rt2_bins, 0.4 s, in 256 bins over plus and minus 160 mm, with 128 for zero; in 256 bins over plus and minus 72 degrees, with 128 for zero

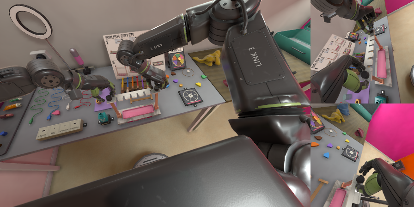R 443 -123 226, 0 0 -100, -16 -99 0, 34, tips 15 22 124, 24 71 125, 6 71 125, -10 41 65, -21 40 59. L 443 122 228, 1 1 -100, -54 84 0, 35, tips 15 -22 124, 24 -72 125, 6 -71 125, -10 -40 66, -22 -39 59. Base. Head -16 56. Camera 92 -17 623, 53 -15 -83, -27 -96 0

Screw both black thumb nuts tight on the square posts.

0 128 129 127 128 128 188 164 128 128 128 128 128 128 128 128 128 128 128 128 128 128 128 128 128 127 128 128 188 162 128 128 128 128 128 128 128 128 128 128 128 128 128 128 128 128 128 128 128 128
